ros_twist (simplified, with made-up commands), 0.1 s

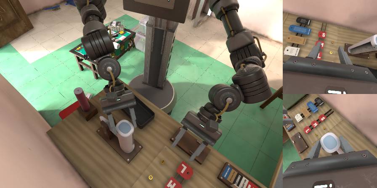R 751 127 209, 49 45 -74, 67 -74 0, 61. L 751 338 210, 67 -24 -70, -34 -94 0, 56. Base. Camera 956 261 736, -55 -21 -81, -38 93 2

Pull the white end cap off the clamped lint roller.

right_twist: {linear: {x: -0.002, y: 0.002, z: 0.047}, angular: {x: 0.00, y: 0.00, z: 0.00}}
right_gripper: {position: 0.050}
left_twist: {linear: {x: 0.000, y: 0.000, z: 0.000}, angular: {x: 0.00, y: 0.00, z: 0.00}}
left_gripper: {position: 0.056}
cmd_vel: {linear: {x: 0.000, y: 0.000}, angular: {z: 0.00}}
